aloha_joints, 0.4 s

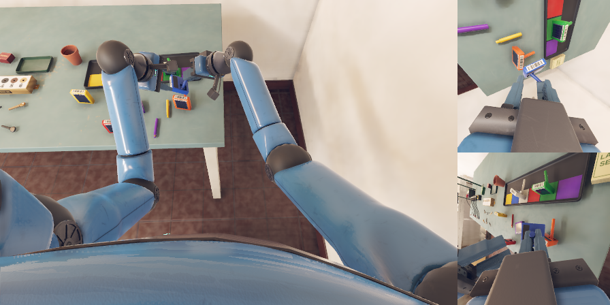R joints -28 43 60 38 -68 0, 650 225 143, 21 75 -63, 49 -64 -59, 9. L joints 14 19 115 20 -103 79, 597 274 171, 54 -20 -82, 83 -5 56, 41. Torso joints 628. Camera 93 10 733, 45 7 -89, 15 -99 0
[0.253, 0.335, 1.999, 0.342, -1.795, 1.375, 0.43, -0.482, 0.745, 1.049, 0.656, -1.182, -0.006, 0.09, 0.628]

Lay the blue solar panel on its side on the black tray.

[0.329, 0.101, 2.299, 0.312, -1.735, 1.060, 0.36, -0.499, 0.771, 1.005, 0.821, -1.369, 0.118, 0.00, 0.628]
